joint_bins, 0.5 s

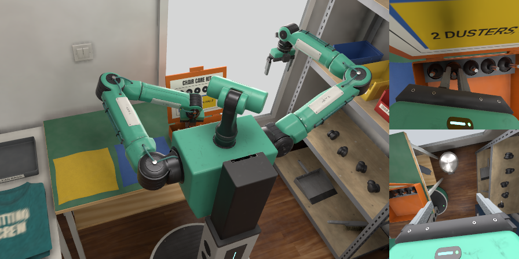R joints -9 117 18 101 118 -92 18, 478 -507 1159, 0 0 -100, 0 -100 0, 110. L joints 103 11 -107 117 -103 72 -86, 458 -59 927, 28 -8 -96, -27 -96 0, 17. Torso joints 600. Base. Camera -636 469 2137, 62 -32 -71, -37 -92 9

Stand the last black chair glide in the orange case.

128 128 128 128 128 128 128 255 120 125 120 125 117 124 132 1 129 128 128 128
